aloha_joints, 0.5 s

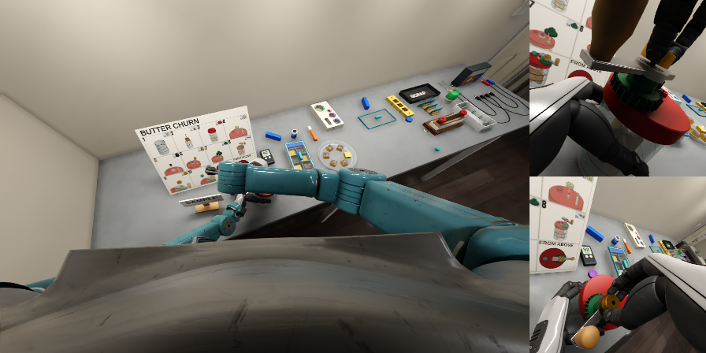R joints 44 1 -83 91 10 -113 114, 370 12 196, 1 1 -100, 80 -60 0, 21, tips 12 27 125, 24 62 126, 6 64 125. L joints 9 15 -59 63 66 22 37, 392 -10 78, 29 -88 -37, -95 -32 0, 96, tips 15 13 122, 21 -103 125, 4 -98 125. Torso joints 582. Base. Head -3 61. Camera 79 -2 741, 49 -2 -87, -5 -100 0
[0.166, 0.254, -1.037, 1.108, 1.143, 0.382, 0.639, 1.00, 0.015, 0.013, 0.122, 0.021, -0.103, 0.125, 0.004, -0.098, 0.125, 0.768, 0.014, -1.449, 1.591, 0.169, -1.964, 1.988, 0.21, 0.012, 0.027, 0.125, 0.024, 0.062, 0.126, 0.006, 0.064, 0.125, 0.582, 0.000, 0.000, 0.000, -0.047, 1.062]

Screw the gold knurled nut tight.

[0.162, 0.247, -1.032, 1.104, 1.143, 0.385, 0.629, 0.87, 0.014, -0.006, 0.126, 0.021, -0.088, 0.129, 0.004, -0.089, 0.125, 0.834, 0.149, -1.536, 1.760, 0.198, -1.765, 1.744, 0.33, 0.013, 0.022, 0.125, 0.024, 0.069, 0.126, 0.006, 0.070, 0.126, 0.582, 0.000, 0.000, 0.000, -0.045, 1.061]
